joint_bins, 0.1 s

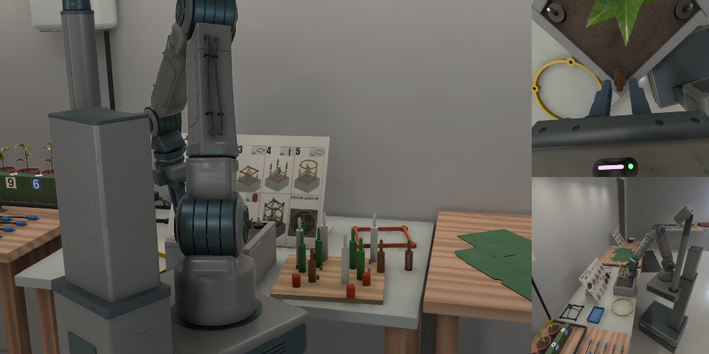R joints -40 17 28 122 -24 44 98, 266 355 919, 15 -3 -99, -24 -97 -1, 24. Torso joints 461. Base. Camera -651 -845 1367, 69 69 -24, 70 -71 -3

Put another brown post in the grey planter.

129 122 129 125 132 136 125 55 128 128 128 128
